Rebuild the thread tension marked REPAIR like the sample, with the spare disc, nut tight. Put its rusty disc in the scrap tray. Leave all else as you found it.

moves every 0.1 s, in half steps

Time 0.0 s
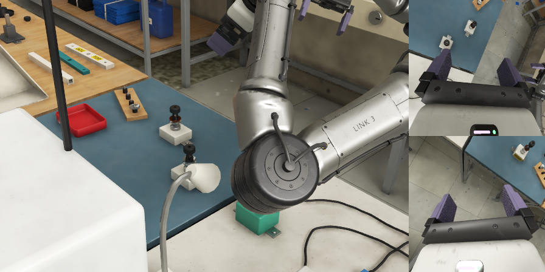C531 R574611564465573441406469517094e658622605 L512586484461573556551466579094e524606396

hold
B501500503
B504500510
B509500521
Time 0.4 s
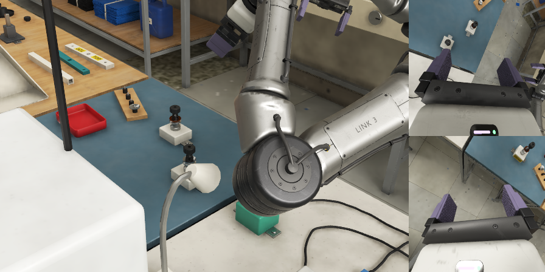C531 R572611563466573440406469516094e656622605 L512587482460573556549466580094e525606395

B514500533
B518500543
B522499552
B525498561
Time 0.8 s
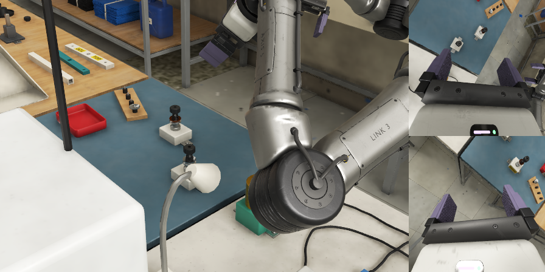C531 R559611559473573437405469506094e637622610 L507586472454573551541466585094e530606387

B528497568
B530495574
B531493579
B532492584
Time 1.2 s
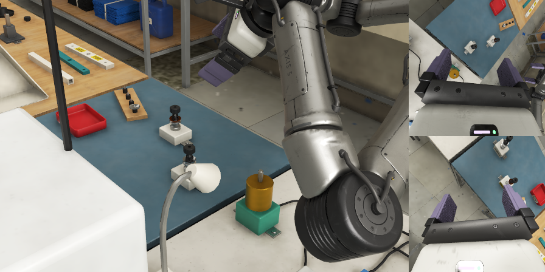C531 R534611547488573432406469483094e603622614 L505586450444573539520466592094e545606374

B531490585
B529488585
B527487584
B525487581
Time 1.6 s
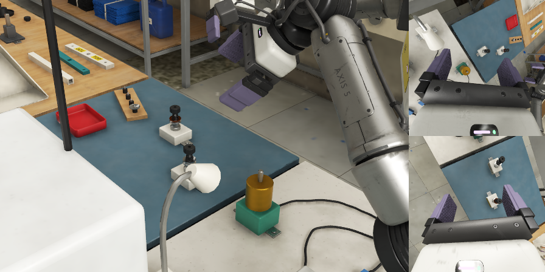C531 R516611530505573432413469461094e567622612 L511586429436573525497466594094e567606364

B522486578
B519487572
B516488565
B512489557
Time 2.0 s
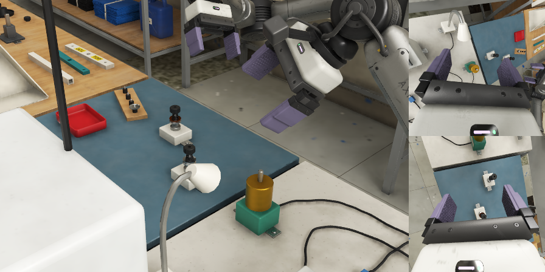C531 R507611514518573434423469445094e539622603 L521586414432573511479466591094e591606362

B509490548
B507492538
B505495528
B503497517
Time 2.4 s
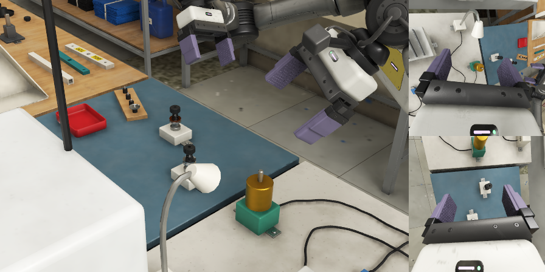C531 R505611505525573436429469437094e525622596 L529586407432573504469466589094e605606362

hold
hold
hold
hold
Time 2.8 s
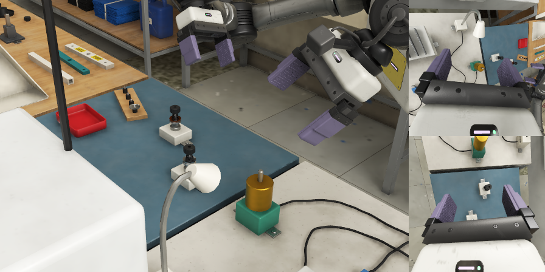C531 R505611505525573436429469437094e524622596 L530586407432573504469466589094e607606362

hold
hold
hold
hold
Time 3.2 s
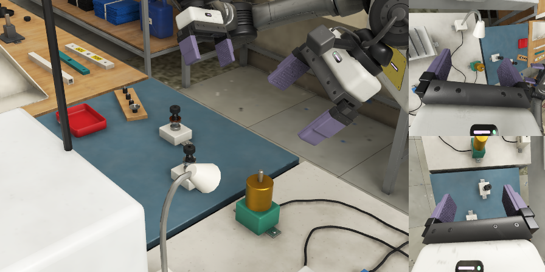C531 R505611505525573436429469437094e524622596 L530586407432573504469466589094e607606362

R500506497506502500500
R497514495513504498500e493480502
R494524492518508497500e489468504
R491532495524512497500e486456506
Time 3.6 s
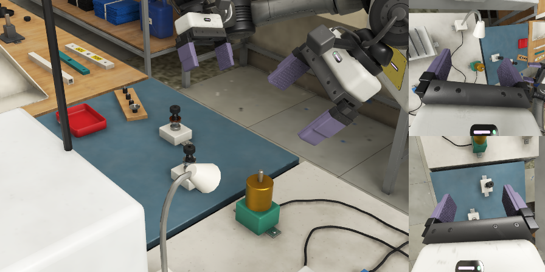C531 R504615503524578442426476437094e523618596 L530586407432573504469466589094e607606362

R487542499532518497500e485448505
R481548507537522498500e483436507
R474552517540526500500e485434505
R468554530541530502500e488432508
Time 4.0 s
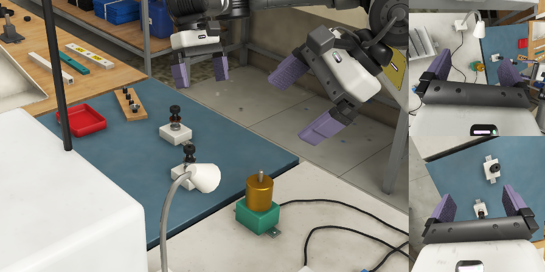C531 R500625506517591462416493446094e520606597 L530586407432573504469466589094e607606362

R461554541541532502500e491430508
R456550552539534505500e494428510
R454542561539534508500e498434511
R454534566535534509500e499438510
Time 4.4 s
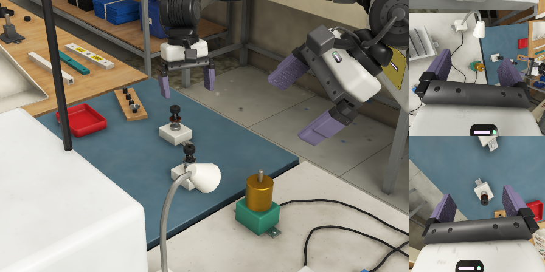C531 R491635516507599485406502467094e518593599 L530586407432573504469466589094e607606362

R460526563529530510500e504444511
R467520556522526509500e502456507
R474510544516518506500e502468504
R483506528510512504500e503478505
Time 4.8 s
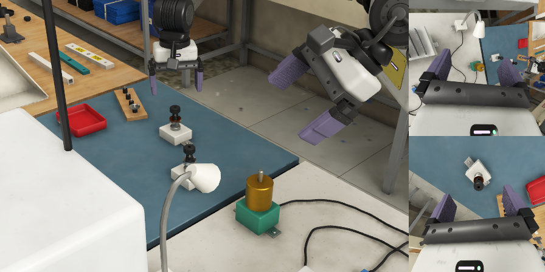C531 R484638527501600499401501483094e519583601 L530586407432573504469466589094e607606362

hold
R499500501
hold
hold
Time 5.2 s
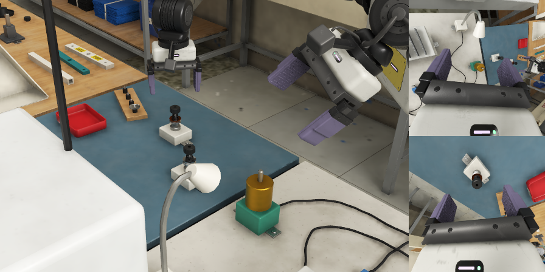C531 R484638528500600500401500484094e519582601 L530586407432573504469466589094e607606362

R500506500500500500460
R501514501500500500460
R501526501500500500460
R500538503
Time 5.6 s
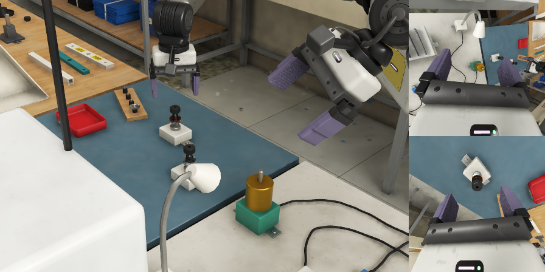C531 R484642528500600500401500484081e519583601 L530586407432573504469466589094e607606362

R499546501500500500460
R499548501500500500461
R500542500
R500534500
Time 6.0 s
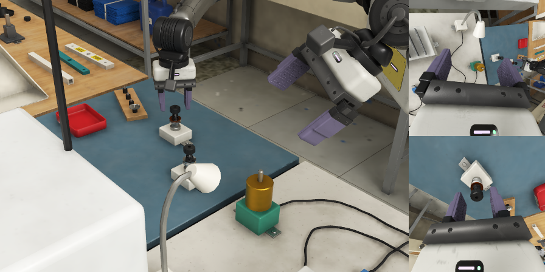C531 R484651528500600500401500484045e519589600 L530586407432573504469466589094e607606362

R500522500
R500514500
hold
R500502500
